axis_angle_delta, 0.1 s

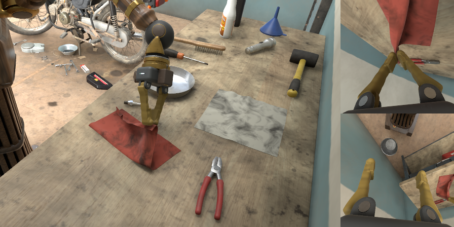R 365 7 249, 0 0 -100, 0 100 0, 100. L 611 516 95, 61 -27 -75, -28 81 -51, 1. Camera 1127 341 543, -72 32 -61, 34 94 8

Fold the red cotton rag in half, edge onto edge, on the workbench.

right position: 0.0 0.0 0.0; rotation: 0.51 -0.86 0.04 0.1
left position: -0.2 2.0 0.5; rotation: -0.59 -0.18 0.78 9.5; gripper: 0.0
